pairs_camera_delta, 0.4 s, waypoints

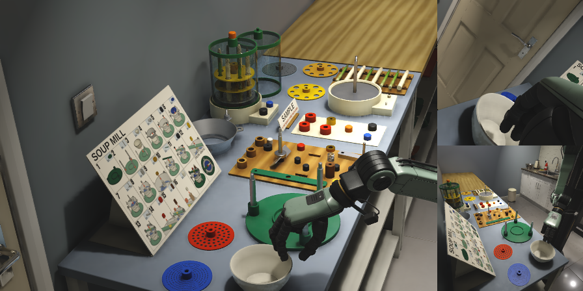R 169 240 1523, -18 85 49, -98 -16 -9, 24, tips 20 35 149, 31 78 150, 8 78 150, -14 48 79. Base. Camera 1059, -6 -87 -49

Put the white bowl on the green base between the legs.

position x=-3 y=+14 z=+9 rotation rx=-0.2 ry=+0.0 rz=+0.1 grip=-7 thumb thumb_x=+0 thumb_y=+4 thumb_z=+0 index index_x=+0 index_y=-6 index_z=+0 middle middle_x=+0 middle_y=-5 middle_z=+0 ring ring_x=+0 ring_y=+0 ring_z=+0 | base forward=+0 left=+0 turn_left=+0.0
